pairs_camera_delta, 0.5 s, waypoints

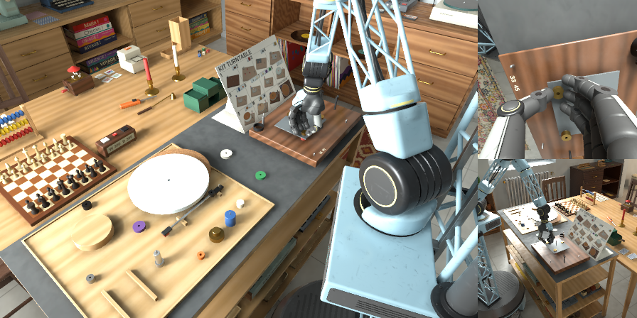R 260 -117 1310, 1 72 70, -62 -54 57, 17, tips 0 -19 175, 30 16 178, 0 21 177, -30 17 179. Base. Camera 1709, -1 -74 -67

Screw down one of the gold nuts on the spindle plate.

position x=-1 y=+0 z=+2 rotation rx=+0.1 ry=+15.8 rz=+15.0 grip=-5 thumb thumb_x=+0 thumb_y=-3 thumb_z=+2 index index_x=+0 index_y=+0 index_z=+0 middle middle_x=+0 middle_y=-6 middle_z=+0 ring ring_x=+0 ring_y=+0 ring_z=+0 | base forward=+0 left=+0 turn_left=+0.0
